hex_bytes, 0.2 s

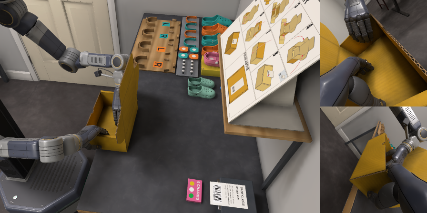R -215 806 542, 45 89 10, 15 -18 97, 4, tips 17 38 122, 21 56 124, 5 58 125, -12 60 120, -28 62 109. L -151 821 697, 7 100 0, 8 0 100, 83, tips 14 -1 125, 19 -97 126, 3 -101 125, -13 -98 121, -28 -98 106. Base. Camera 1618, 2 73 68, 100 -2 0

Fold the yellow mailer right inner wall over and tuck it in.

8287EF84F8537FA7D7FFC8127FE7FF7F87A67CF7FE7F37F580382181181081B8018068027FC80080080024E7FD7D87FA7FD80D802800800800800800800800800800800800800
